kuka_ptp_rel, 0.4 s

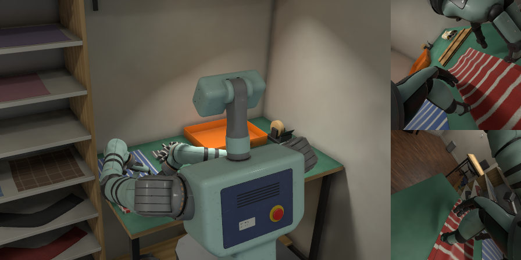R joints 62 25 -53 88 86 -71 -9, 498 54 35, 12 2 -99, 4 100 2, 52, tips 13 7 104, 18 72 105, 3 72 105. L joints 70 19 -32 42 107 -92 -45, 614 57 27, -1 -2 -100, 3 100 -2, 52, tips 12 -7 104, 18 -71 105, 3 -71 105. Torso joints 196. Base. Camera -784 619 1013, 78 -44 -44, -48 -87 2

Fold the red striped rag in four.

R: PTP_REL {A1 -0.67, A2 -1.18, A3 -0.21, A4 -2.72, A5 -0.63, A6 1.50, A7 -2.64}
R: GRIP(52.7)
L: PTP_REL {A1 0.32, A2 -0.82, A3 0.25, A4 -2.73, A5 -1.18, A6 2.13, A7 -1.94}
L: GRIP(52.3)
